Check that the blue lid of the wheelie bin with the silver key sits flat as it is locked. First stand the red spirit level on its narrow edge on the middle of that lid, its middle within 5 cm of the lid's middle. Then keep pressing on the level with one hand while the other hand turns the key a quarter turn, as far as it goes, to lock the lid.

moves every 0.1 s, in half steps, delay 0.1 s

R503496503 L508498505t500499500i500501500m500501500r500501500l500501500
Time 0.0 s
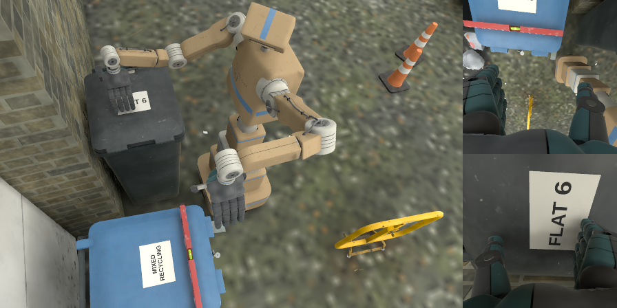C561 R393850520501600500533500406157t500404681i543593684m514593684r486593684l457593684e464809555 L522781352500600500468500595156t500597680i543407683m514407683r486407683l457407683e599717387

L511498500498498501500t500494500i500506500m500506500r500506500l500506500
L512502493496494501500t500488500i500512500m500512500r500512500l500512500
L515506483496490501500t500488500i500512500m500512500r500512500l500512500
L520510473494486502500t500489500i500511500m500511500r500511500l500511500
L517508478494488502500t500490499i500511500m500511500r500511500l500511500
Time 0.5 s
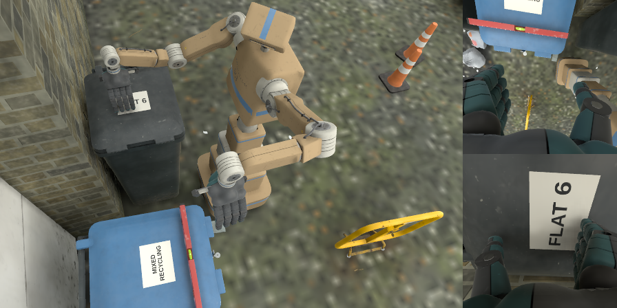C561 R393850520501600500533500406157t500404681i543593684m514593684r486593684l457593684e464809555 L523782349499600497463502593141t500586681i543419684m514419684r486419684l457419684e600719385

L514504492t500490500i500511500m500511500r500511500l500511500
R502498506 Lt500490500i500511500m500511500r500511500l500511500
Lt500490500i500511500m500511500r500511500l500511500
Lt500490500i500511500m500511500r500511500l500511500
Lt500490500i500511500m500511500r500511500l500511500
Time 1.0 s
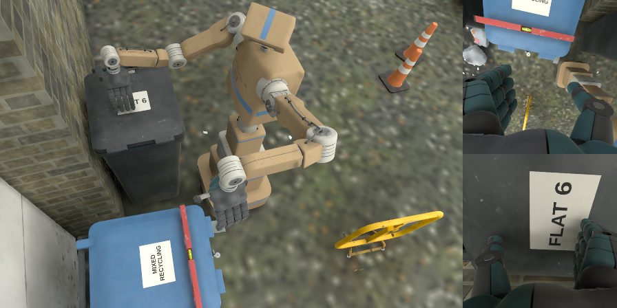C561 R393850520501600500533500406157t500404681i543593684m514593684r486593684l457593684e464809555 L523783346499600496459503591113t500573681i543434684m514434684r486434684l457434684e601723383

Lt500490500i500511500m500511500r500511500l500511500
Lt500490500i500511500m500511500r500511500l500511500
L510498505500498500500t500490500i500511500m500511500r500511500l500511500
L513500499498496501500t500490500i500512500m500512500r500512500l500512500
L516504492496492501500t500490500i500510500m500510500r500510500l500510500
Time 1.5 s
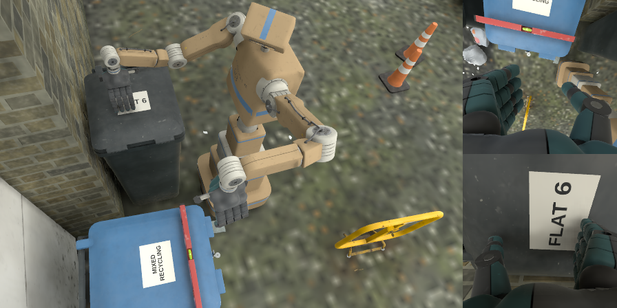C561 R393850520501600500533500406157t500404681i543593684m514593684r486593684l457593684e464809555 L523783345499600495458504591084t500560681i543451684m514451684r486451684l457451684e601722383

L519510482496488501500t500489500i500505500m500505500r500505500l500505500
L521514472494484502500t500489500i500504500m500504500r500504500l500504500
L524520467493480503500t500500499i500502499m500502499r500502499l500502499
L524524463491478504500t500495499i500505499m500505499r500505499l500505499e506550476
L523530459491474504500i500501500m500501500r500501500l500501500e504560477
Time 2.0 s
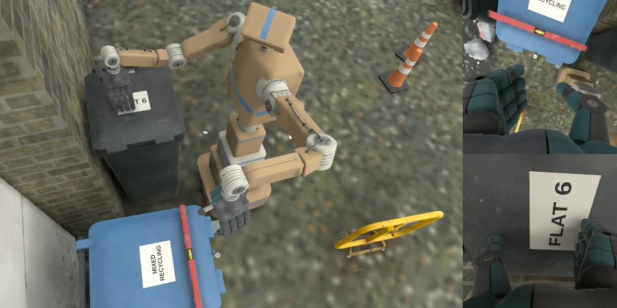C561 R393850520501600500533500406157t500404681i543593684m514593684r486593684l457593684e464809555 L525788336498600491446507584065t500550681i543459684m514459684r486459684l457459684e602730379

L520536458490470506500t500495500e501564474
L516544457490466506500t500499500e495578472
L510548460490464506500t500494499i500502499m500502499r500502499l500502499
L501552463490464506500t500497500i500499500m500499500r500499500l500499500
L491558467490462506500t500496500i500501500m500501500r500501500l500501500
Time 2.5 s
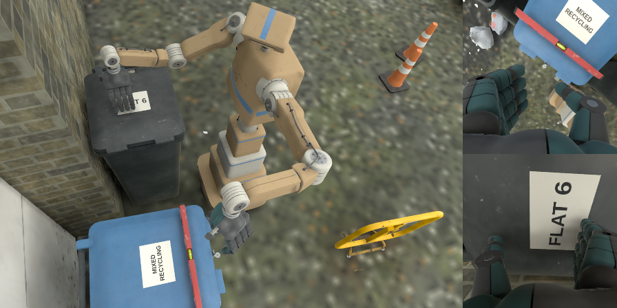C561 R393850520501600500533500406157t500404681i543593684m514593684r486593684l457593684e464809555 L526800322497598482422509562059t500546680i543460683m514460683r486460683l457460683e602746373

L480560471488460507500t500499500i500499500m500499500r500499500l500499500
L470558477490460506500i500499500m500499500r500499500l500499500
L461556487490460506500
L452554497490460506500
L448548505490462506500
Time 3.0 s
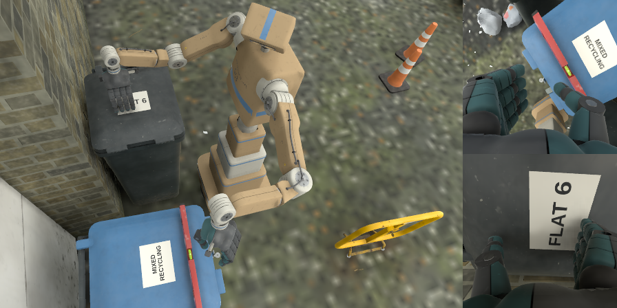C561 R393850520501600500533500406157t500404681i543593684m514593684r486593684l457593684e464809555 L518817314500596473404508528058t500544680i543459683m514459683r486459683l457459683e592773369

L446542510490464506500
L446536516491468505500
L446530521491470505500
L449524524491472505500
L454518526493476505500
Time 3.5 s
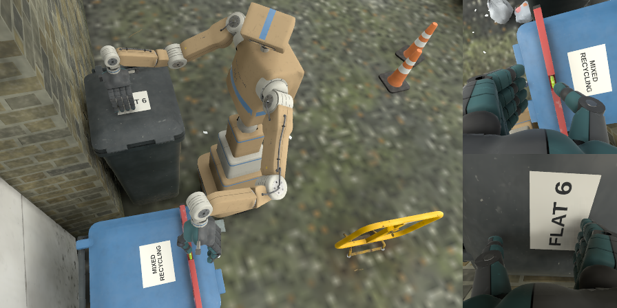C561 R393850520501600501533500406157t500404681i543593684m514593684r486593684l457593684e464809555 L503828317505594467400504496059t500544680i543459683m514459683r486459683l457459683e573792372

L458514525493480505500
L466508522494484502500
L475504518496488501500
L484502515497492503500
L494500511
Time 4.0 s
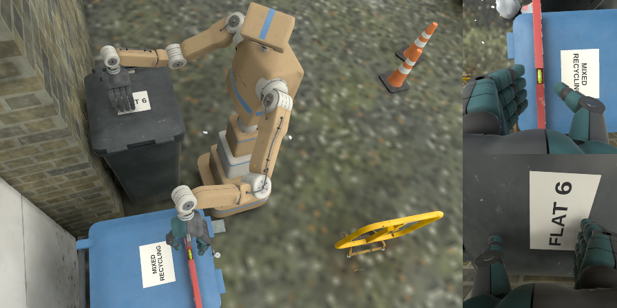C561 R393850520501600500533500406157t500404681i543593684m514593684r486593684l457593684e464809555 L492832323508593464402501480059t500544680i543459683m514459683r486459683l457459683e560801377

hold
hold
hold
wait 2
L503494503
L504492505
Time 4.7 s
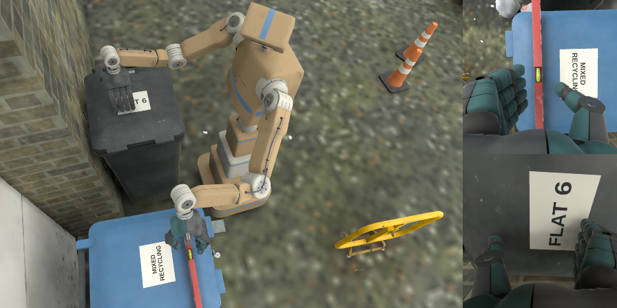C561 R393850520501600500533500406157t500404681i543593684m514593684r486593684l457593684e464809555 L492832323508593464402500479059t500544680i543459683m514459683r486459683l457459683e559801377

L505490507
L505492507
hold
hold
hold
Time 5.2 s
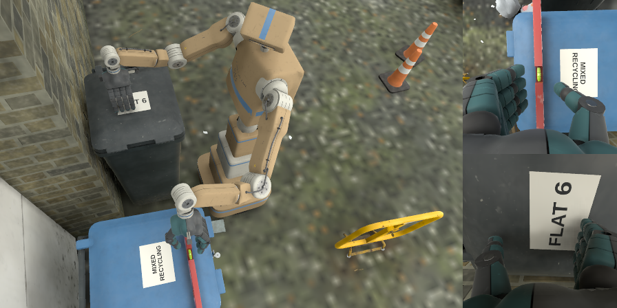C561 R393850520501600500533500406157t500404681i543593684m514593684r486593684l457593684e464809555 L492831324508593464402500479059t500544680i543459683m514459683r486459683l457459683e560801377

L502504506t500495500i500505500m500505500r500505500l500505500
L502514510500498500500t500490500i500510500m500510500r500510500l500510500
L501528514t500488500i500512500m500512500r500512500l500512500
L500538517t500493500i500506500m500506500r500506500l500506500
L501542514t500494499
L502540510t500499500i500502500m500502500r500502500l500502500
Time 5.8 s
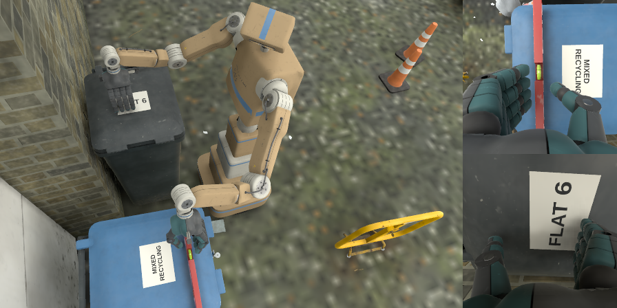C561 R393850520501600500533500406157t500404681i543593684m514593684r486593684l457593684e464809555 L492838326508593464402500478040t500535680i543470683m514470683r486470683l457470683e560805379

L502536506498498501500t500499500i500501500m500501500r500501500l500501500
L504532505t500491498i500504499m500504499r500504499l500504499
L501522504500500500500t500499500i500502500m500502500r500502500l500502500
L503512503t500497500i500501500m500501500r500501500l500501500
Lt500492498i500504499m500504499r500504499l500504499
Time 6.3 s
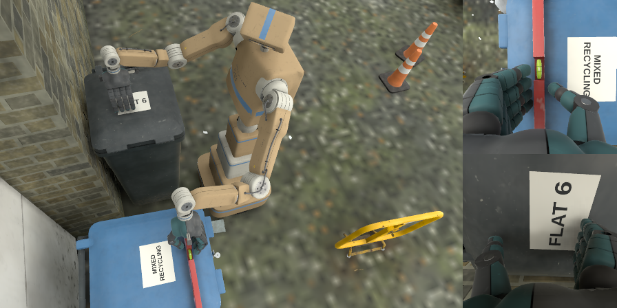C561 R393850520501600500533500406157t500404681i543593684m514593684r486593684l457593684e464809555 L492848327509593463402500478032t500530679i543472683m514472683r486472683l457472683e561811382

Lt500500501i500499500m500499500r500499500l500499500
L501494504t500494499i500502500m500502500r500502500l500502500
Lt500503501i500499501m500499501r500499501l500499501
Lt500500501i500501501m500501501r500501501l500501501
Lt500498501i500504500m500504500r500504500l500504500
Lt500497501i500505500m500505500r500505500l500505500
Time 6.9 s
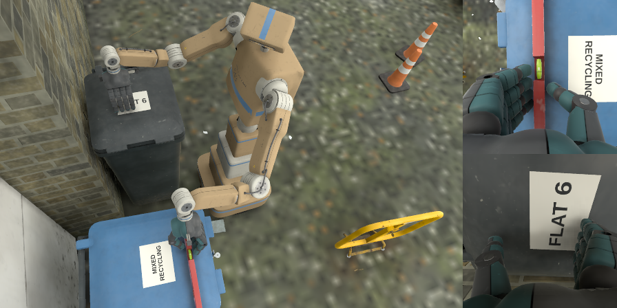C561 R393850520501600500533500406157t500404681i543593684m514593684r486593684l457593684e464809555 L492849327509593464402500478029t500528680i543474684m514474684r486474684l457474684e561811382

Lt500496500i500505500m500505500r500505500l500505500
Lt500496500i500505500m500505500r500505500l500505500
Lt500495500i500499500m500505500r500505500l500505500
Lt500501500m500501500r500505500l500505500
Lt500501500m500499500r500505500l500505500
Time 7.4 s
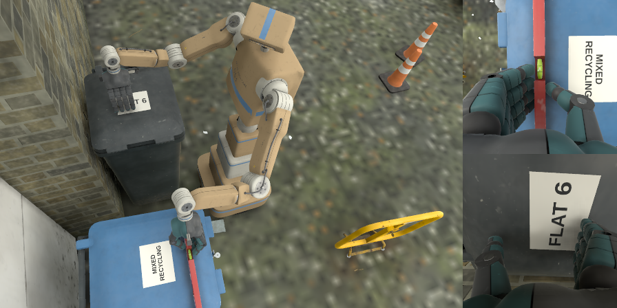C561 R393850520501600500533500406157t500404681i543593684m514593684r486593684l457593684e464809555 L492849327509593463402500478019t500524680i543479684m514479684r486479684l457479684e561811382

Lr500506500l500506500
hold
hold
hold
Lr500506500l500506500
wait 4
Lt500496499i500503499m500503499r500503499l500503499
Lt500487496i500506498m500506498r500506498l500506498
Lt500480492i500509497m500509497r500509497l500510497
Lt500478490i500510496m500510496r500510496l500510496
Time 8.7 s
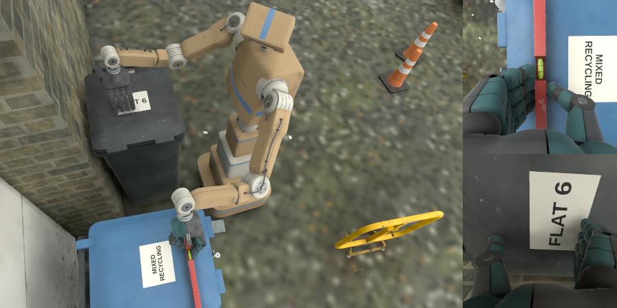C561 R393850520501600500533500406157t500404681i543593684m514593684r486593684l457593684e464809555 L492849327509593463402500478018t500525680i543481684m514481684r486481684l457481684e561811382

Lt500479491i500510496m500510496r500510496l500511496
Lt500480492
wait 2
L503488503
L503480503
L501466504
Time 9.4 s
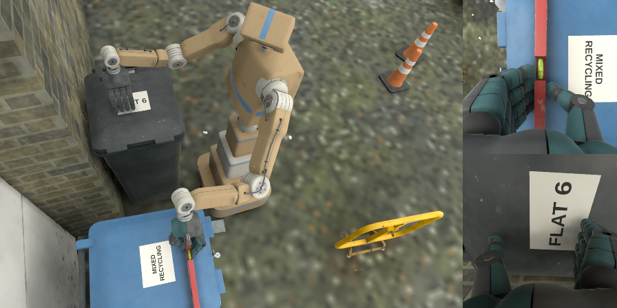C561 R393850520501600500533500406157t500404681i543593684m514593684r486593684l457593684e464809555 L492849327509593464402500478016t500523679i543482683m514482683r486482683l457482683e561811382

L501458504498500501500
L501462504
L501470504
hold
L503490503
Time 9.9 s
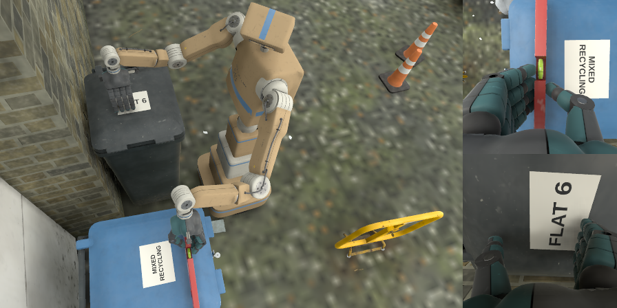C561 R393850520501600500533500406157t500404681i543593684m514593684r486593684l457593684e464809555 L491842327508593464402500478016t500523679i543482683m514482683r486482683l457482683e560808380

hold
hold
L496492501498506501500
L489492500497512499500
L477494496497520497500
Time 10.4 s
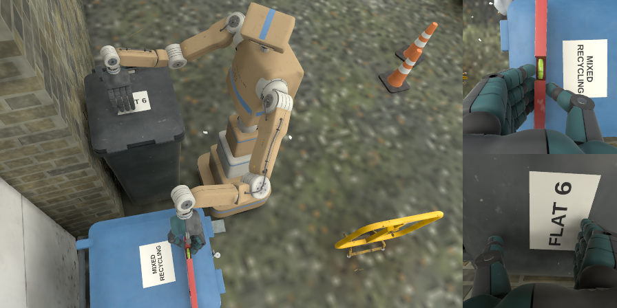C561 R393850520501600501533500406157t500404681i543593684m514593684r486593684l457593684e464809555 L491841326507593463402500481016t500523679i543482683m514482683r486482683l457482683e560807380

L466494494497528497500
L458494492497534499500
L458494492497536497500
L458494492495536498500
L458492492496536500500
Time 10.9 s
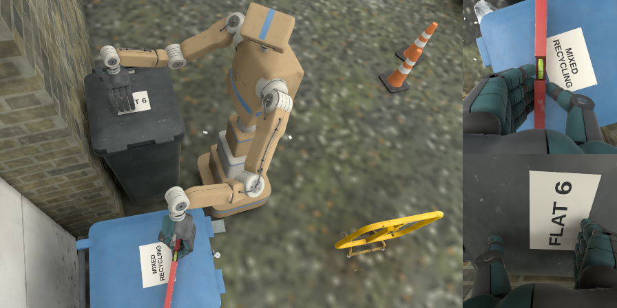C561 R393850520501600501533500406157t500404681i543593684m514593684r486593684l457593684e464809555 L480842324499592462401503510016t500523679i543482683m514482683r486482683l457482683e554807382

L460492492497534499500
L458492492497534497500
L458496492495536498500
L461500494496534500500
L474508495498522501500
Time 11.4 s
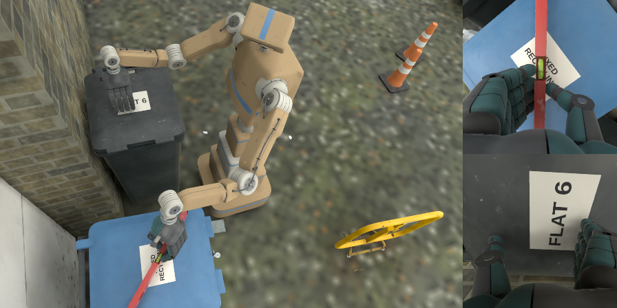C561 R392850520501600501533500406157t500404681i543593684m514593684r486593684l457593684e464809555 L466843320488592462411507545016t500523679i543482683m514482683r486482683l457482683e546805384

L489516500498510501500
L500518504498504501500
L504512505
L503504503
L503498503
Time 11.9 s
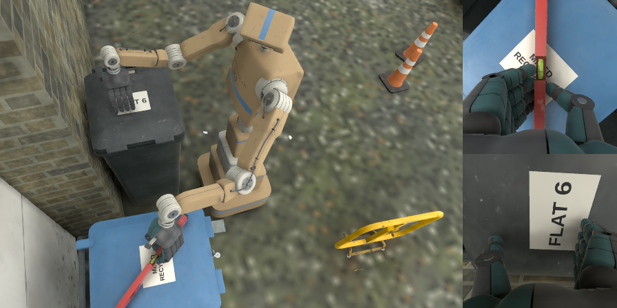C561 R393850520501600500533500406157t500404681i543593684m514593684r486593684l457593684e464809555 L465848320487592463413507550016t500523679i543482683m514482683r486482683l457482683e545806385

hold
L504494505
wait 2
L503496503t500485495i500508497m500508497r500508497l500508497
Lt500495498i500503499m500503499r500503499l500503499
Lt500501500i500499500m500499500r500499500l500499500
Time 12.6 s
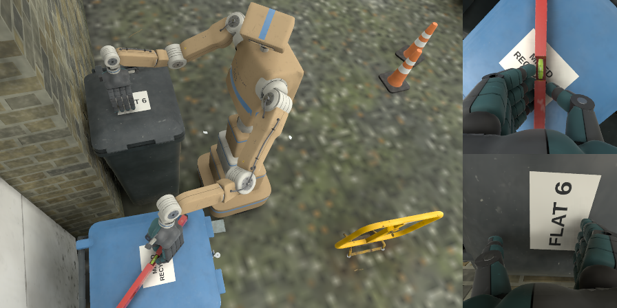C561 R393850520501600500533500406157t500404681i543593684m514593684r486593684l457593684e464809555 L465848320487592463413507549017t500524680i543481683m514481683r486482683l457482683e545806385

Lt500501500i500498500m500498500r500498500l500498500
Lt500501500i500498500m500498500r500498500l500498500
Lt500502500i500498500m500498500r500498500l500498500
Lt500506500i500493500m500493500r500493500l500493500
Lt500508500i500492500m500493500r500493500l500493500
Lt500506500i500494500m500494500r500494500l500494500
Lt500502501
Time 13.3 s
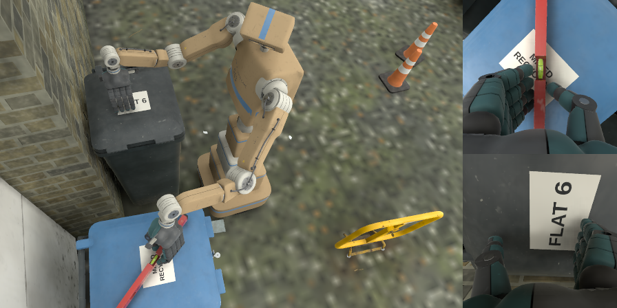C561 R393850520501600500533500406157t500404681i543593684m514593684r486593684l457593684e464809555 L465848320486592463413507549029t500529680i543475684m514475684r486475684l457475684e546807385

hold
hold
L502474506t500505500i500494500m500494500r500494500l500494500
L505454507503500501500t500511500i500489500m500489500r500489500l500489500
L514438520506498500500t500516500i500484500m500484500r500484500l500484500
L527438543513496499500t500519500i500482500m500482500r500482500l500482500
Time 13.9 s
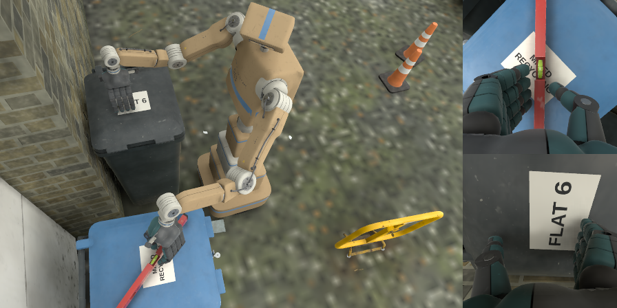C561 R393850520501600500533500406157t500404681i543593684m514593684r486593684l457593684e464809555 L465844320486592463413506549042t500535681i543467684m514467684r486467684l457467684e546805384

L545456573523494500500t500521500i500481500m500481500r500481500l500481500
L564482598533490498500t500521500i500481500m500481500r500481500l500481500
L572498609540490497500t500522499i500481499m500481499r500481499l500481499
L574506613542490497500t500517499i500486499m500486499r500486499l500486499
L567522613541488495500
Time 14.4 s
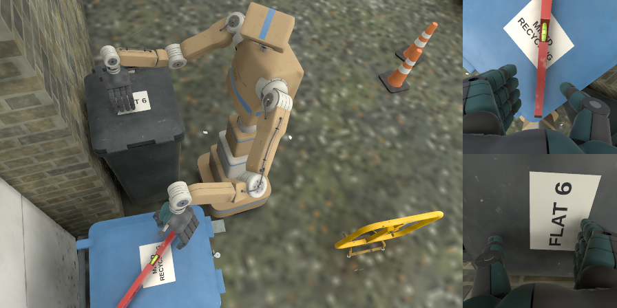C561 R393850520501600500533500406157t500404681i543593684m514593684r486593684l457593684e464809555 L478836340489598483410497544094t500560681i543440684m514440684r486440684l457440684e558803378

L560536612538486492500i500496500m500496500r500496500l500496500
L559544604535482491500
L561542590532476488500
L568526564531470486500
L573506538530464484500
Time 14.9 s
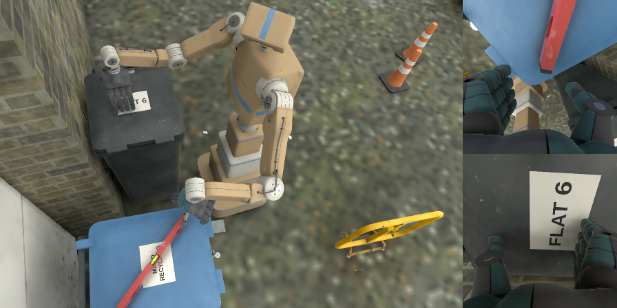C561 R393850520501600500533500406157t500404681i543593684m514593684r486593684l457593684e464809555 L495846367496599512404493527113t500571680i543431683m514431683r486431683l457431683e575807377

L574496521527462481500
L572496513526464479500
L565504518528464478500
L561510524528464478500
L557512525527466477500
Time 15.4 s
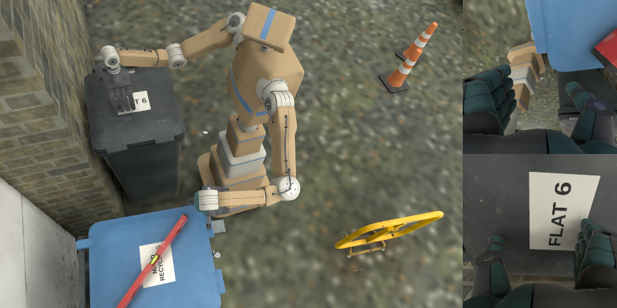C561 R393850520501600500533500406157t500404681i543593684m514593684r486593684l457593684e464809555 L513847374504593536401507493114t500571680i543431683m514431683r486431683l457431683e590800374

L554510522526466477500
L551512521526466477500
L550512519524466478500
L546514514522464479500
L542518509522464479500
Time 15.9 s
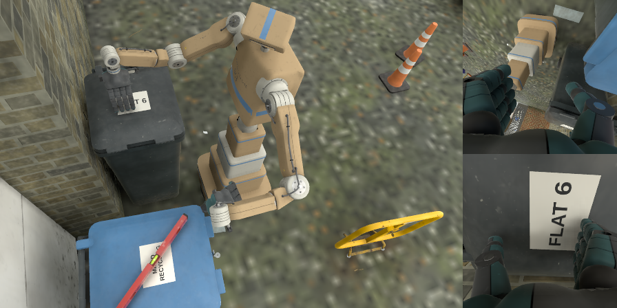C561 R393850520501600500533500406157t500404681i543593684m514593684r486593684l457593684e464809555 L529852380507579561414535464114t500571680i543431683m514431683r486431683l457431683e601798376

L539526502522464479500
L534532493522464479500
L527534487521464483500
L521536488522462485500
L512532487521460488500
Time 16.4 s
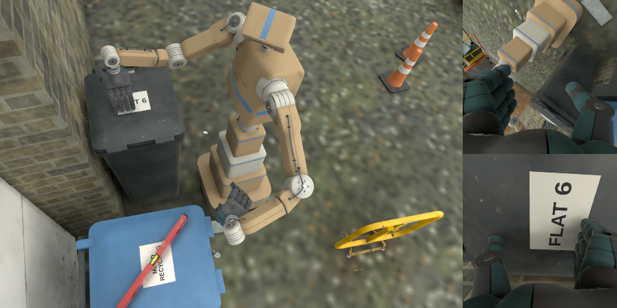C561 R393850520501600500533500406157t500404681i543593684m514593684r486593684l457593684e464809555 L536860378498565576436557449114t500571680i543431683m514431683r486431683l457431683e604802378

L501526485519458493500
L490516485518458497500
L486512486519458499500
L487508484521458498500
L491504482522458500500
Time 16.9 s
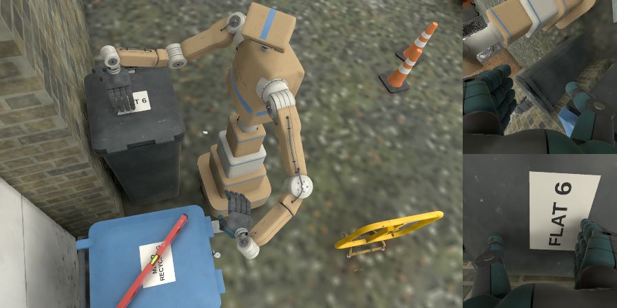C561 R393850520501600500533500406157t500404681i543593684m514593684r486593684l457593684e464809555 L535867374471550582463573442114t500571680i543431683m514431683r486431683l457431683e606808381

L495502481522458500500
L498502477522460502500
L497502475522460502500
L496504474524458501500
L499502475527460503500
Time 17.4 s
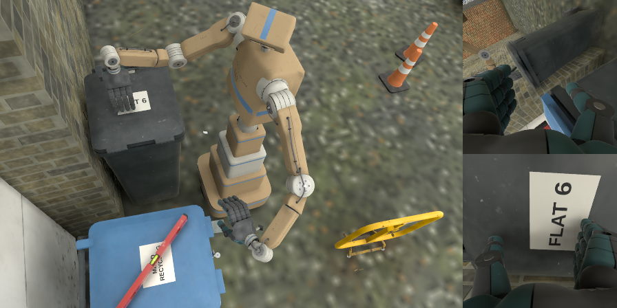C561 R393850520501600500533500406157t500404681i543593684m514593684r486593684l457593684e463809555 L532868367441533574485585450114t500571680i543431683m514431683r486431683l457431683e610811384

L501500474527460503500
L497502471527460503500
L494506468527460503500
L491512465527462503500
L488514464527462503500
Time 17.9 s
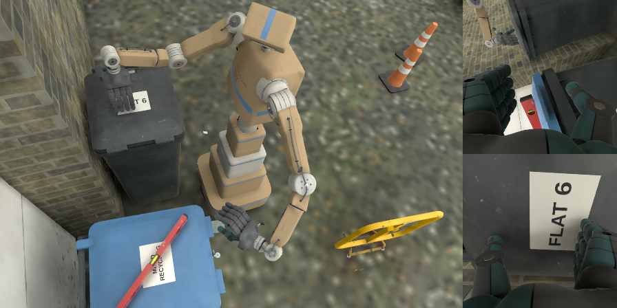C561 R393850520501600500533500406157t500404681i543593684m514593684r486593684l457593684e463808555 L530870358416515553499596471114t500571680i543431683m514431683r486431683l457431683e613816389

L486514463527462503500
L487514462526464501500
L490510469520472503500
L497506480513480501500
L497502493507490502500
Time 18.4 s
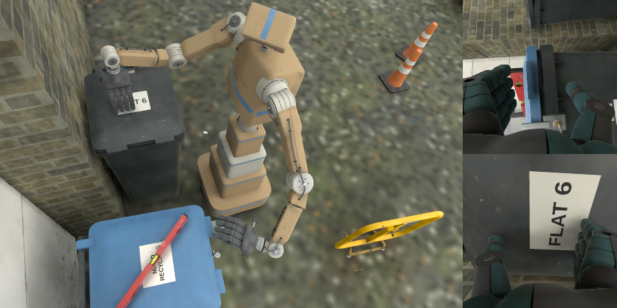C561 R393850520501600500533500406157t500404681i543593684m514593684r486593684l457593684e463808555 L526875346403505526504600496114t500571680i543431683m514431683r486431683l457431683e612822393

hold
hold
hold
E499501
E491511
E480523
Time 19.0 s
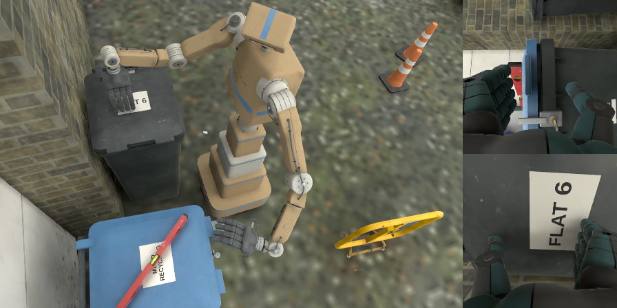C561 R393850520501600500533500406157t500404681i543593684m514593684r486593684l457593684e463808555 L526876345402503522503600500114t500571680i543431683m514431683r486431683l457431683e612823394

E476528
hold
hold
hold
hold
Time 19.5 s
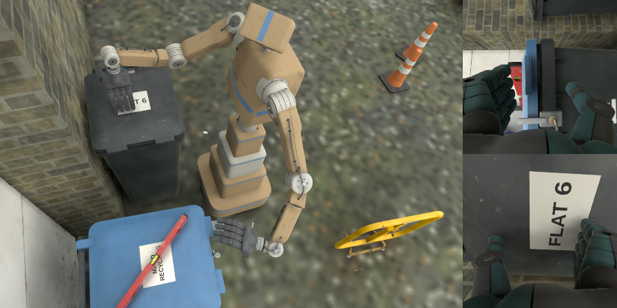C561 R393850520501600500533500406157t500404681i543593684m514593684r486593684l457593684e463808555 L526876345402503522503600500114t500571680i543431683m514431683r486431683l457431683e612823394

hold
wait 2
L496494509t500499500i500501500m500501500r500501500l500501500
L487492513t500495500i500502500m500502500r500502500l500502500
L475492521500504500500t500498500
L466492526500506500500t500497500
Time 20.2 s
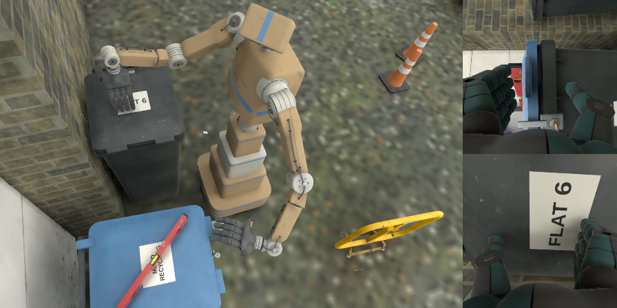C561 R393850520501600500533500406157t500404681i543593684m514593684r486593684l457593684e463808555 L524875346403503522503600500111t500569680i543432683m514432683r486432683l457432683e613823395

L462492521t500501500i500501500m500501500r500501500l500501500
L465492515498502501500
L470494511t500501500
L475494508
L479494506
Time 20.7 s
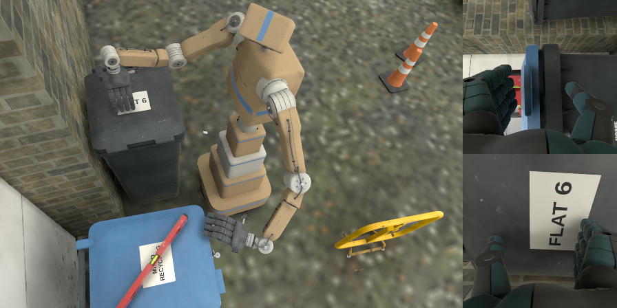C561 R393850520501600500533500406157t500404681i543593684m514593684r486593684l457593684e463808555 L514874350403503525503600499110t500569680i543433683m514433683r486433683l457433683e611825395

L479494504
L484496504
L491496504
L497496504
hold
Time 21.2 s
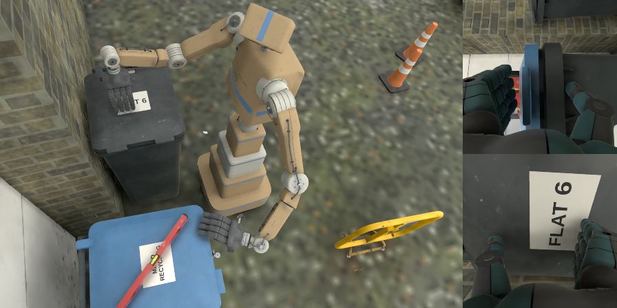C561 R393850520501600500533500406157t500404681i543593684m514593684r486593684l457593684e464809555 L509874351403503525503600499110t500569680i543433683m514433683r486433683l457433683e609826395

hold
Lt500497500i500503500m500503500r500503500l500503500
Lt500494500i500506500m500506500r500506500l500506500
hold
Lt500494500i500506500m500506500r500506500l500506500
Lt500494500i500505500m500505500r500505500l500505500
Lt500494500i500505500m500505500r500505500l500505500
